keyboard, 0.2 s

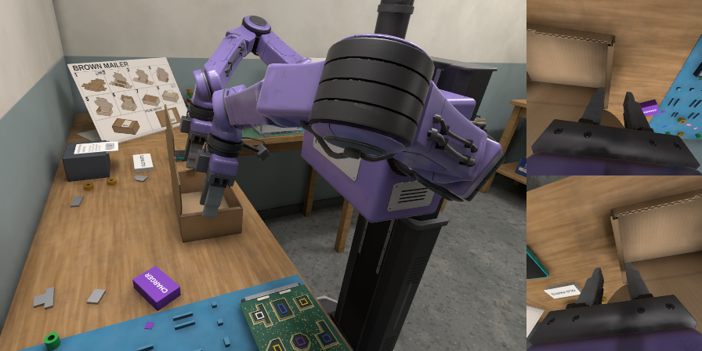R -175 362 781, -24 97 -7, 33 2 -94, 41. L -91 360 556, -23 97 -9, 28 -2 -96, 36. Base. Camera 455, 3 45 89, 100 -6 0

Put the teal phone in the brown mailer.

R> a10 r2 w54 i1 l4 z12 L> d12 r9 s18 k1 e17 l2
